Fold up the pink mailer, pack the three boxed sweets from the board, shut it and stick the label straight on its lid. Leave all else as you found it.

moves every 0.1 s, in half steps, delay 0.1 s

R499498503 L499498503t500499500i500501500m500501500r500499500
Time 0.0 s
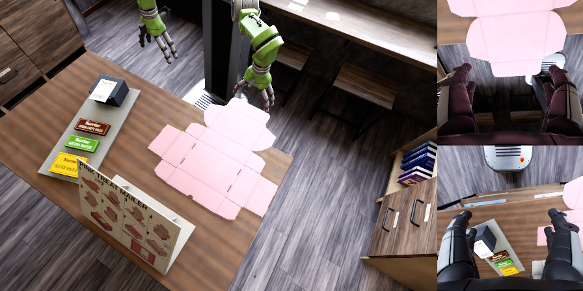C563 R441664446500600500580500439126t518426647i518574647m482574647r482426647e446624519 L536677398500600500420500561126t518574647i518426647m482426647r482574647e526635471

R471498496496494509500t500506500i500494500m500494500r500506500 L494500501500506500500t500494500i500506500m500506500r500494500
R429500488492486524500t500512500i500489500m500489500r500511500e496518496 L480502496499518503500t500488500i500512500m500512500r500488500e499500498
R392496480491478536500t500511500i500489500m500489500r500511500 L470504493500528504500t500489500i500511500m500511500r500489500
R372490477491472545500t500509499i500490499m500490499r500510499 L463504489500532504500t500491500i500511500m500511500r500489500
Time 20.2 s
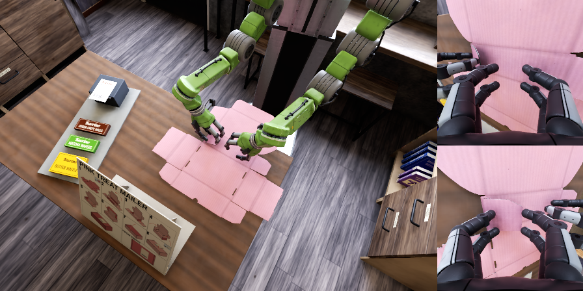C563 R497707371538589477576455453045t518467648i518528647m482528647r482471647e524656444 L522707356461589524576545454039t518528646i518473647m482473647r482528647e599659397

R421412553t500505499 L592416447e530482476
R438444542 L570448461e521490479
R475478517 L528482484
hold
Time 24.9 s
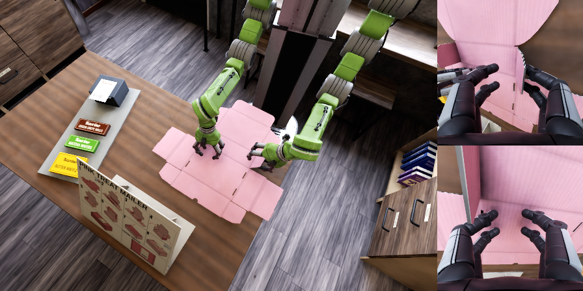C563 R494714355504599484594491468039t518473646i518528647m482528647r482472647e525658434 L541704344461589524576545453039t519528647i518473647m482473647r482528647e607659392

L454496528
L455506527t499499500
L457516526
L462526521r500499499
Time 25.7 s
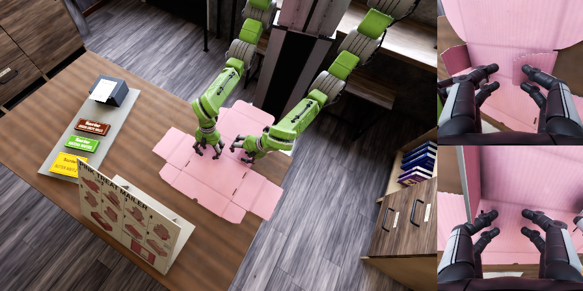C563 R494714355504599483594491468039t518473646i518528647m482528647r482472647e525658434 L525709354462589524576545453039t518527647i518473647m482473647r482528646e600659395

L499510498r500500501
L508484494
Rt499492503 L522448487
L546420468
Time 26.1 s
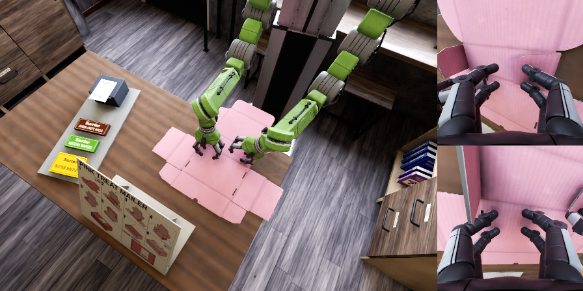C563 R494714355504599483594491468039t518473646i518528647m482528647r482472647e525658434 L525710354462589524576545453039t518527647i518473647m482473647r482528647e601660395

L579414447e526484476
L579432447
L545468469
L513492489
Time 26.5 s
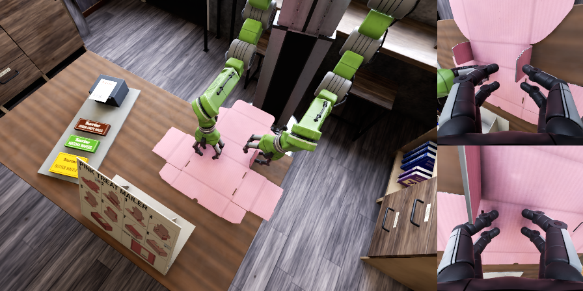C563 R494714355504599483594491468039t518473646i518528647m482528647r482472647e525658434 L539694346461589523575546453039t518528647i518473647m482473647r482528647e605657392

hold
hold
Rt499492502 L497502499
hold
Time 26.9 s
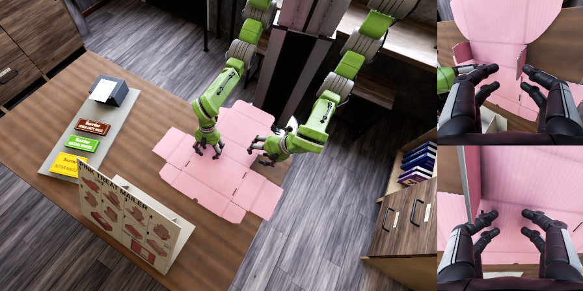C563 R494714355504599483594491468039t518473646i518528647m482528647r482472647e525658434 L540693344461589524576546453039t518528647i518473647m482473647r482528647e606656391

hold
R505486502503506496500t499488503i500503500m500503500r500497500 L507470496497498499500
R505444502507512496500 L516444496496494497500
R500408500508514498500t500494501 L532438493496494497500
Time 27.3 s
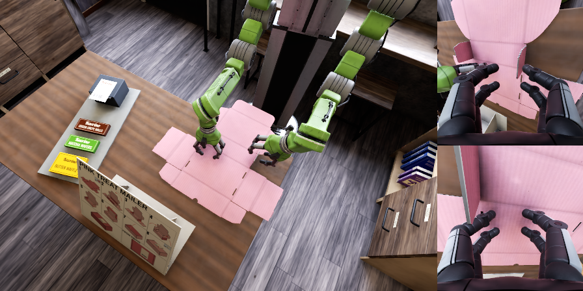C563 R494712356504599486593491465048t517465648i518529647m482529647r482471647e525658434 L541689344461589522576545453039t518528647i518473647m482473647r482528647e606656391

R501400511510514502500t501504499e494462479 L548452494496494497500
R500422540511514504500t501507498 L564468490496494497500
R496452569513514503500 L576480487496494497500
R491482589514516502500 L580492485496494497500
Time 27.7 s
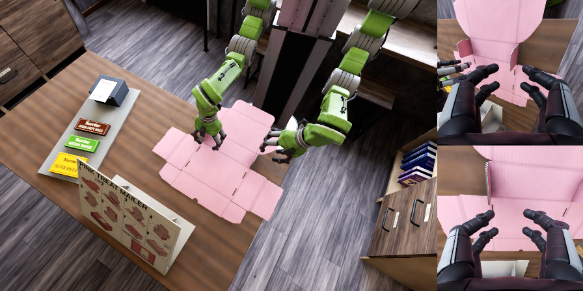C563 R494695360501600492589495455047t518467647i518531647m482531647r482469647e525651432 L551681341462591518579542456039t518528647i518473647m482473647r482528647e610652393

R489498590514514502500 L579494483496494497500
R493522562510510502500 L579498483496494497500
R497538526504504500500 L579498483496494497500
R500546504 L579498483496494496500
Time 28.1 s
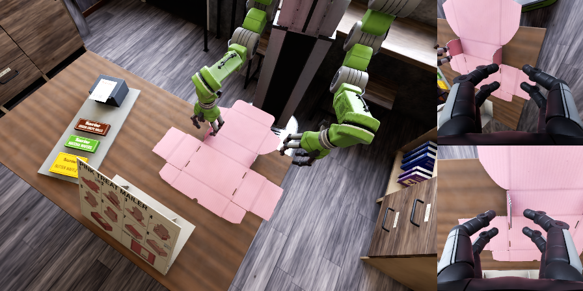C563 R492697375500600499585500447046t518468647i518531647m482531647r482469647e527650442 L568679338462592514582540458039t518528647i518473647m482473647r482528647e617651395

R500546500t500503500i500497500m500497500r500503500 L578496481496496496500
R499538503t500505500i500494500m500494500r500505500 L579496483496496497500
R498528505t500505500r500506500 L579496483496494497500
R498522505t500505500i500494500m500494500r500506500 L580496485496494496500
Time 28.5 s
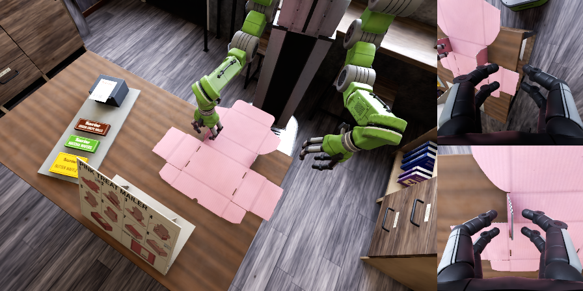C563 R492706375500600500585500448039t518472647i518527647m482527647r482473647e528654442 L584679334463593510584537460039t518528647i518473647m482473647r482528647e623650397

R498520505t500505500i500494500m500494500r500506500 L580496485496494496500
R497514504t500506500i500494500m500494500r500506500 L577498484496494497500
Rt500506500i500494500m500494500r500506500 L576498482496494497500
Rt500506500i500494500m500494500r500506500 L579496483496494496500
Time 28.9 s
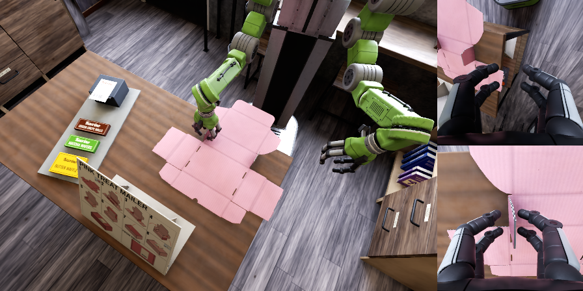C563 R491709376500600500585500448025t518479647i518520647m482520647r482480647e528656443 L601678330465593505586535463039t518528647i518473647m482473647r482528647e628649398

Rt500506500i500494500m500494500r500506500 L580496485496494496500
Rt500505500i500494500m500494500r500506500 L580496485496494497500
Rt500505500i500494500m500494500r500506500 L579496483495494498500
Rt500505500i500494500m500494500r500506500 L579496483496494496500
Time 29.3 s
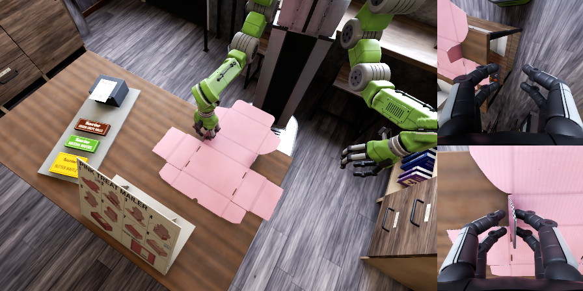C563 R491709376500600500585500448011t518486647i518513647m482513647r482487647e528656443 L618678326466594501588532466039t518528647i518473647m482473647r482528647e633647397

Rt500505500i500494500m500494500r500506500 L577496484496494496500
Rt500505500i500494500m500494500r500506500 L577496484496494496500
Rt500505500r500502500 L573496486495494498500
Rt500505498i500492496m500492496r500508496 L547496490496496497500
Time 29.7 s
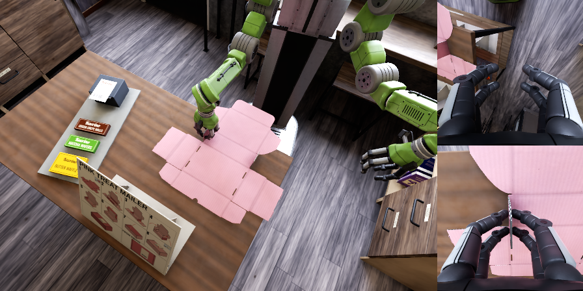C563 R491709376500600500585500448000t518492647i518508648m482508648r482492648e528656443 L634677322468595497590529469039t518528647i518473647m482473647r482528647e638645395

Rt500512493i500481489m500481489r500519489 L517498498
Rt500518489i500472483m500472483r500528483
Rt500519488i500472482m500472482r500529482
R499498503t500519490r500528483
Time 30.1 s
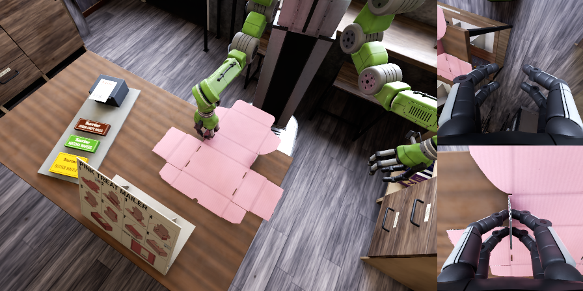C563 R491709376500600500585500448000t518493646i518506646m482506646r482493646e528656443 L638677321469595496591528470039t518528647i518473647m482473647r482528647e640645394

Rt500518490
R499498503 L500498504
R499498503i500473483m500473483
hold
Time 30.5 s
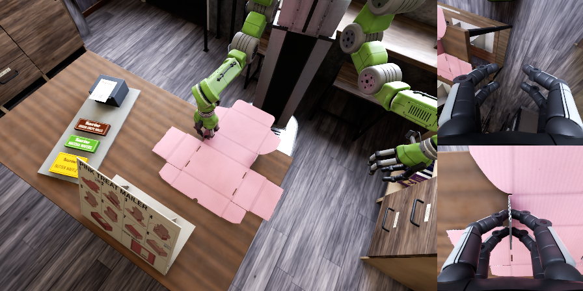C563 R491709376500600500585500448000t518493646i518506646m482506646r482493646e528656443 L638677322469595496591528470039t518528647i518473647m482473647r482528647e640645394

hold
R500498504 B501500500
R504498509 B503499500
R507500514 B507498500
R512502519 B510498500
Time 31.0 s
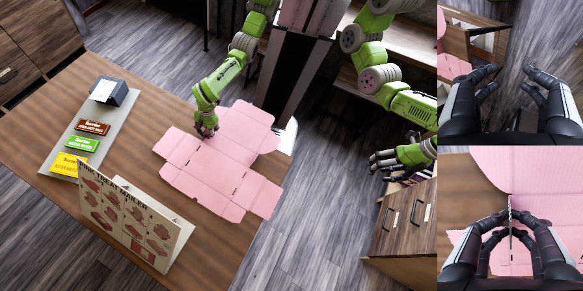C563 R491709376500600500585500447000t518493646i518506646m482506646r482493646e528656443 L638677321469595496591528470039t518528647i518473647m482473647r482528647e640645394

R511500521 B512497500
R513500522 L498500501 B513497500
R513498522 B513497500
R512498519 B511498500
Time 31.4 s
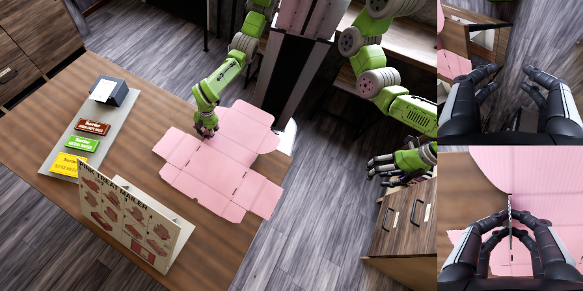C563 R491709376500600500585500448000t518493646i518506646m482506646r482493646e528657443 L635677316469595496591528470039t518528647i518473647m482473647r482528647e637645390

R507498514 B507498500
R505498511
hold
hold
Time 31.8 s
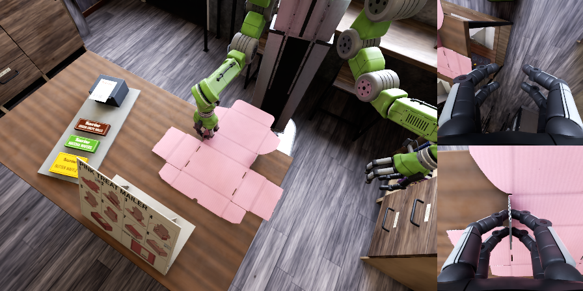C563 R491709376500600500585500448000t518493646i518506646m482506646r482493646e527657443 L633677314469595496591528470039t518528647i518473647m482473647r482528647e636645387

hold
hold
R533502499500520500500
R567502500500542500500
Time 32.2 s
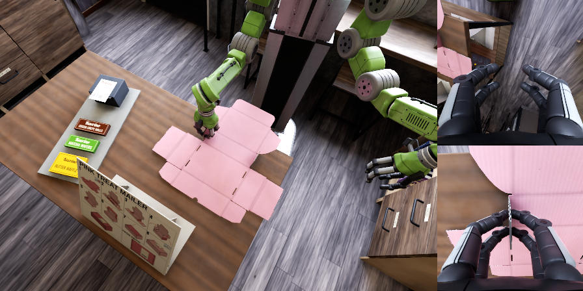C563 R491709376500600500584500446000t518493646i518506646m482506646r482493646e528657443 L633677315469595496591528470039t518528647i518473647m482473647r482528647e636645387

R592500501500552500500
R602498498500552500500
R614498492499552498500
R619500487499552498500
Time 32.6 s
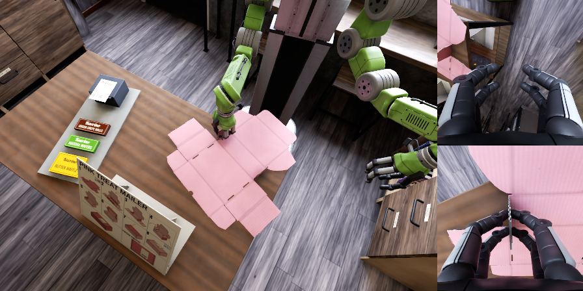C563 R511709376499600500560501420000t518493646i518506646m482506646r482493646e532655449 L634677315469595496591528470039t518528647i518473647m482473647r482528647e636645387

R623500483499552498500
R623500478499552498500
R619500474499552498500
R614498469499552498500
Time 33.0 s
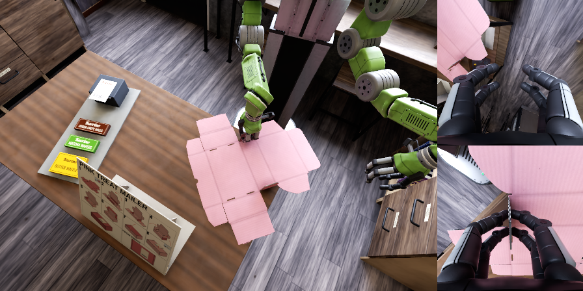C563 R536710372499600500526501404000t518493646i518506646m482506646r482493646e533651449 L633677314469595496591528470039t518528647i518473647m482473647r482528647e636645387

R610498465499554498500
R605498459499552498500e524492441
R600500450498552496500e531492433
R594498442498552496500e537486426
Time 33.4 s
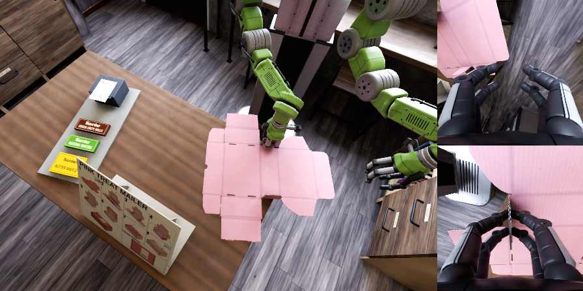C563 R559710364499600501489501401000t518493646i518506646m482506646r482493646e537649439 L633677315469595496591528470039t518528647i518473647m482473647r482528647e636645387

R579498438499552498500e538482425
R562498436497552499500
R541498435497552499500
R525498434497552499500
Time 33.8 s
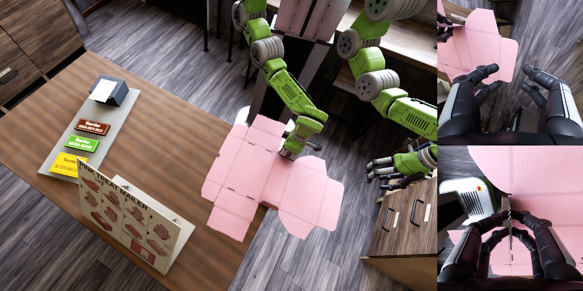C563 R575710351499600501453500412000t518493646i518506646m482506646r482493646e545645424 L634677314469595496591528470039t518528647i518473647m482473647r482528647e636645387

R512498429497552499500
R502498428497552499500
R491498428497552499500
R486498431497552499500
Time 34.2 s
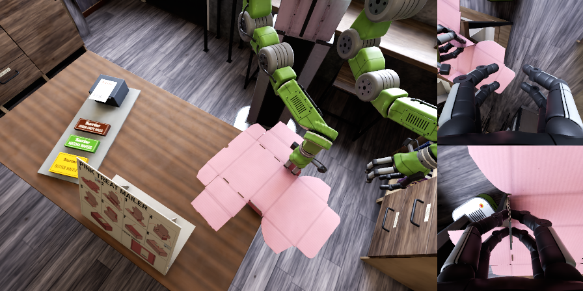C563 R577710336500600501424500435000t518493646i518506646m482506646r482493646e550640409 L634677315469595496591528470039t518528647i518473647m482473647r482528647e636645387

R478498433497552499500
R470498437498554501500
R461498444498552501500
R453498454497552499500
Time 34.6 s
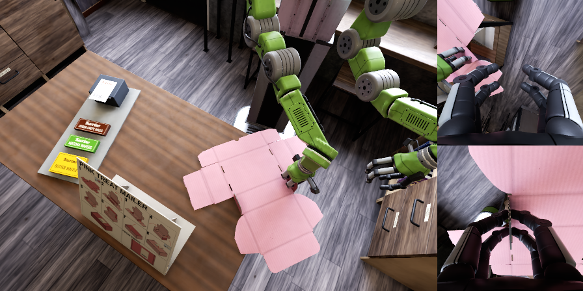C563 R573710322500600501405500468000t518493646i518506646m482506646r482493646e551633396 L634677314469595496591528470039t518528647i518473647m482473647r482528647e636645387

R442498469497552499500
R433498482498552501500t500519489i500474484
R421498490498552501500
R418498496498548501500
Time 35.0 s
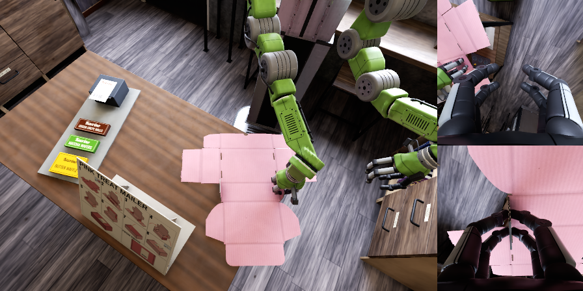C563 R561710316500600501400500505000t518493646i518506646m482506646r482493646e547630390 L634677314469595496591528470039t518528647i518473647m482473647r482528647e636645388

R444498499498530501500
hold
hold
R501498502500500500500
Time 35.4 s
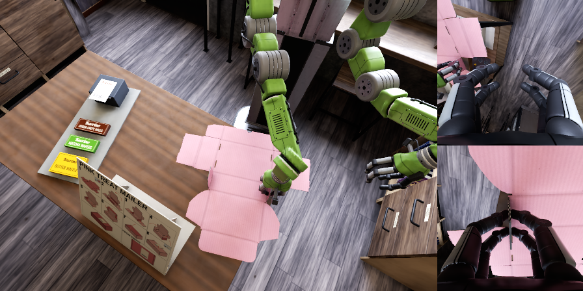C563 R552710315500600500403500523000t518493646i518506646m482506646r482493646e542629390 L633677315469595496591528470039t518528647i518473647m482473647r482528647e636645387

hold
hold
hold
hold
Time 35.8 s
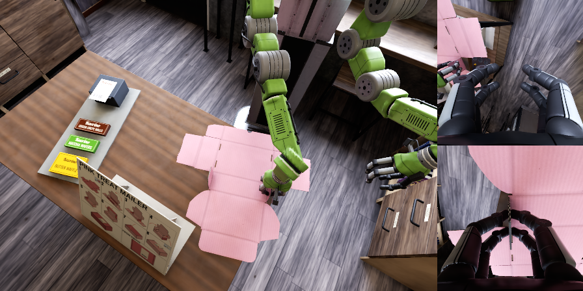C563 R552710315500600500403500523000t518493646i518506646m482506646r482493646e542629390 L634677314469595496591528470039t518528647i518473647m482473647r482528647e636645387

hold
R497498504
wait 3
Rt500510495i500486493m500485493r500515493
Rt500499500i500499500m500499500r500501500
Ri500501500m500501500r500499500
Rt500499500i500501500m500501500r500499500
Rt500499499i500501499m500501499r500499499
Rt500498499i500502499m500502499r500498499
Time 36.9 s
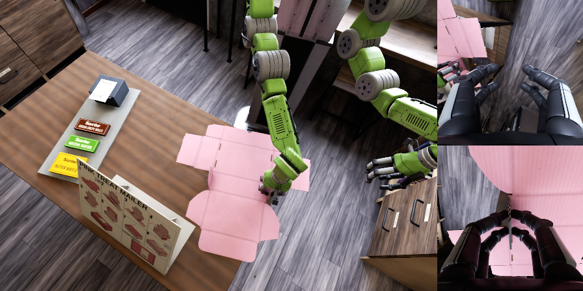C563 R552709315500600500403500523001t518491646i518508647m482508647r482491647e542629390 L634677314469595496591528470039t518528647i518473647m482473647r482528647e636645387

Rt500491500i500510500m500510500r500491500
Rt500486501i500515500m500515500r500485500
Rt500484501i500517501m500517501r500484501
Rt500490500r500489500
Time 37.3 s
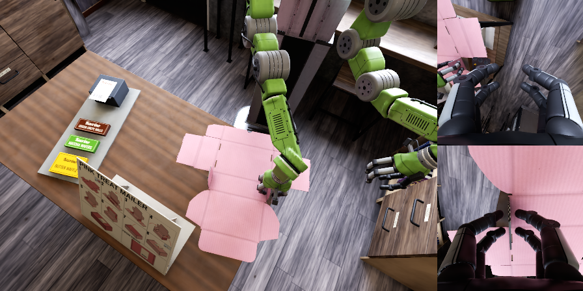C563 R552710315500600500403500523024t518479646i518519646m482519646r482480646e542629390 L634677314469595496591528470039t518528647i518473647m482473647r482528647e636645387

Rm500506500
hold
hold
hold
R499480503e500500500
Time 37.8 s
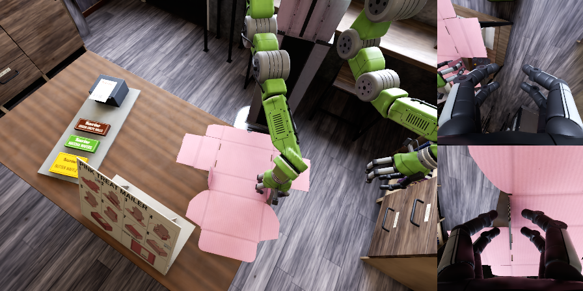C563 R552710315500600500403500523040t518472646i518528647m482528647r482472646e542629390 L634677314469595496591528470039t518528647i518473647m482473647r482528647e636645387

R499448503e499500507
R499422503e499496507
R500414504e500492504
R500434504e501492497
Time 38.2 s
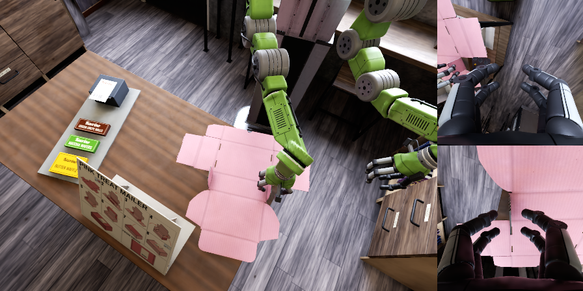C563 R552698315500600499403500523040t518472646i518528647m482528647r482472646e542629392 L634677314469595496591528470039t518528647i518473647m482473647r482528647e636645387

R499466503e502494495
Re501496493
hold
hold
